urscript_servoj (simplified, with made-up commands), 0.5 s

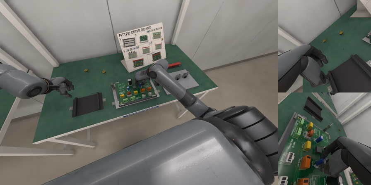R joints 5 37 -14 121 51 -71 -32, 520 -190 45, 18 -4 -98, 49 87 6, 4, tips 16 31 123, 25 58 125, 6 45 63, -14 43 57. L joints 67 91 -71 117 -113 51 -129, 527 229 150, 1 0 -100, -100 6 -1, 35, tips 17 -21 124, 26 -72 125, 6 -72 125, -13 -40 66. Torso joints 648. Base. Head -21 56. Camera 116 -26 578, 52 -20 -83, -36 -93 0
right: servoj([0.0868, 0.6381, -0.2461, 2.1044, 0.8909, -1.2360, -0.5514])
right: rq_move(245)
right: set_thumb([0.016, 0.031, 0.123])
right: set_index([0.025, 0.058, 0.125])
right: set_middle([0.006, 0.045, 0.063])
right: set_ring([-0.014, 0.043, 0.057])
left: servoj([1.1709, 1.5874, -1.2472, 2.0486, -1.9723, 0.8886, -2.2559])
left: rq_move(163)
left: set_thumb([0.017, -0.021, 0.124])
left: set_index([0.026, -0.072, 0.125])
left: set_middle([0.006, -0.072, 0.125])
left: set_ring([-0.013, -0.040, 0.066])
set_torso([0.648])
set_base([0.000, 0.000, 0.0000])
set_head([-0.3706, 0.9810])

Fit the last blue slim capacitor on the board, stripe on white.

right: servoj([0.0843, 0.6365, -0.2490, 2.0989, 0.8883, -1.2289, -0.5563])
right: rq_move(255)
right: set_thumb([0.021, 0.051, 0.117])
right: set_index([0.023, 0.041, 0.117])
right: set_middle([0.006, 0.044, 0.064])
right: set_ring([-0.013, 0.043, 0.056])
left: set_thumb([0.017, -0.022, 0.124])
left: set_middle([0.006, -0.071, 0.125])
set_base([0.000, 0.000, -0.0004])
set_head([-0.3695, 0.9810])
